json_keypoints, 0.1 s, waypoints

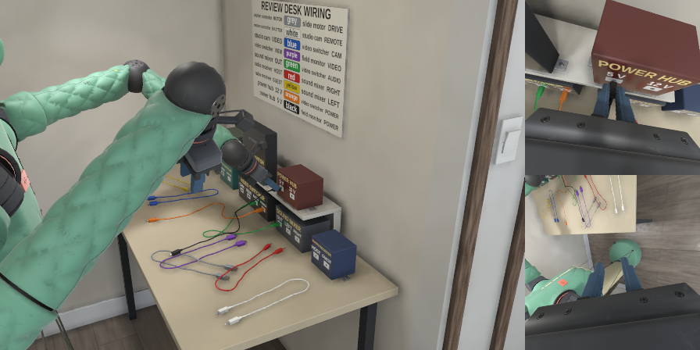R 436 -566 546, 8 52 -85, 16 -85 -50, 30. L 914 49 187, 70 1 -71, 1 -100 0, 12. Base. Camera 199 -1352 890, 40 83 -39, 90 -44 -1
{"right": {"points": [425.6, -628.6, 648.4, 431.7, -545.2, 558.9, 439.5, -587.6, 533.7]}, "left": {"points": [829.5, 47.8, 272.6, 914.2, 33.0, 187.3, 913.8, 64.9, 187.4]}, "base": [0.0, 0.0, 0.000]}

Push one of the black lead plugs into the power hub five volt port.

{"right": {"points": [426.8, -627.4, 648.8, 433.0, -545.1, 558.2, 440.5, -587.9, 533.6]}, "left": {"points": [837.3, 48.0, 271.4, 923.1, 35.7, 187.4, 922.8, 62.4, 187.4]}, "base": [0.6, 0.2, 0.000]}
